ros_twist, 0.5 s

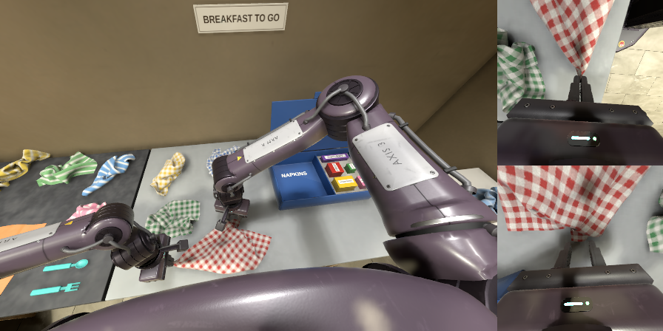R 372 12 48, -1 0 -100, 34 94 0, 33. L 248 233 51, 0 -1 -100, -100 1 0, 2. Base. Head -8 52. Camera 129 -8 671, 61 -9 -79, -14 -99 0

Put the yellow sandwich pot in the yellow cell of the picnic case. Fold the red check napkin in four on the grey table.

right_twist: {linear: {x: -0.006, y: 0.005, z: -0.050}, angular: {x: -0.01, y: 0.00, z: -0.02}}
right_gripper: {position: 0.033}
left_twist: {linear: {x: 0.000, y: 0.000, z: 0.000}, angular: {x: 0.00, y: 0.00, z: 0.00}}
left_gripper: {position: 0.000}
cmd_vel: {linear: {x: 0.000, y: 0.000}, angular: {z: 0.000}}
head: {pan: 0.00, tilt: 0.00}
